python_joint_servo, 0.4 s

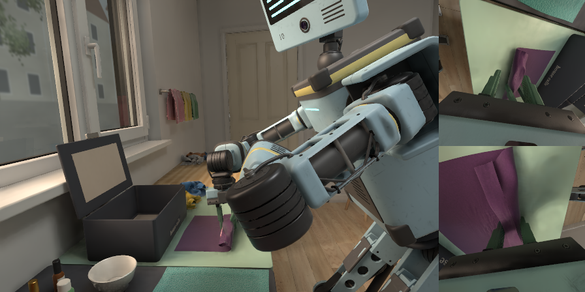R joints 86 20 -80 99 69 -85 -14, 424 -11 18, -10 17 -98, -100 -1 10, 31. L joints 90 37 -91 139 36 -89 8, 372 85 76, 42 -18 -89, 90 0 43, 46. Torso joints 408. Base. Camera 332 792 389, 13 -98 -14, -99 -13 -5
right.servo_j([1.499, 0.349, -1.398, 1.729, 1.212, -1.480, -0.248])
right.gripper.move(0.031)
left.servo_j([1.563, 0.646, -1.595, 2.419, 0.625, -1.545, 0.132])
left.gripper.move(0.046)
torso.move(0.408)
base.move(0.000, 0.000, 0.000)

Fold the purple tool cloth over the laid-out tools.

right.servo_j([1.496, 0.304, -1.345, 1.585, 1.419, -1.567, -0.332])
right.gripper.move(0.027)
